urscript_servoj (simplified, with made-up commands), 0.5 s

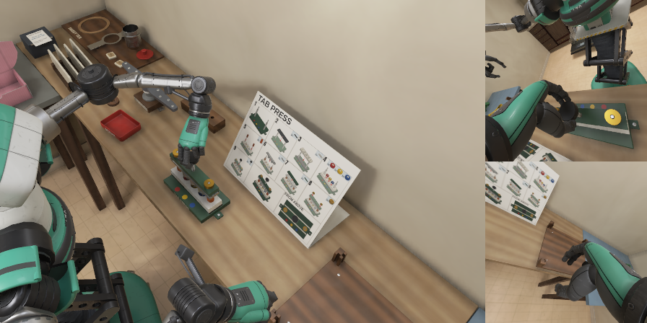R joints 119 94 -85 115 86 -80 22, 440 -411 258, 0 -1 -100, 100 -1 0, 50, tips 15 14 124, 24 79 126, 7 79 126, -10 40 66, -21 39 59. L joints 103 32 -86 72 130 -97 -87, 492 91 186, 1 -1 -100, 68 73 0, 37, tips 15 -20 124, 24 -72 125, 6 -72 125, -10 -43 56, -22 -41 51. Torso joints 246. Base. Camera 313 -658 1064, 27 58 -77, 91 -42 0
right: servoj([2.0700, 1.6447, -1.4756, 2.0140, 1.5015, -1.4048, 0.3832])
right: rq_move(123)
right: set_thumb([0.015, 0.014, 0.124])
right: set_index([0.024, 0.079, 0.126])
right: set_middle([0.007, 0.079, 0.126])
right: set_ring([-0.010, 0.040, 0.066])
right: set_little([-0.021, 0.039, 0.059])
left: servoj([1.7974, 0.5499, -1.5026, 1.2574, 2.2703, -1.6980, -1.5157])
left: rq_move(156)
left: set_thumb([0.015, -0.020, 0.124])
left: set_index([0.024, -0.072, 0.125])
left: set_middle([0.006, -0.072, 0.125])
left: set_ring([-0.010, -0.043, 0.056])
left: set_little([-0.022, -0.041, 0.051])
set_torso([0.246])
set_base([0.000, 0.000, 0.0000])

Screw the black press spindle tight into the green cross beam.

right: servoj([2.0704, 1.6454, -1.4753, 2.0136, 1.5028, -1.4048, 0.3822])
right: rq_move(122)
left: servoj([1.8242, 0.6183, -1.5383, 1.3469, 2.2782, -1.5687, -1.3523])
left: rq_move(136)
left: set_thumb([0.015, -0.016, 0.124])
left: set_index([0.024, -0.077, 0.125])
left: set_middle([0.005, -0.076, 0.125])
left: set_ring([-0.010, -0.042, 0.056])
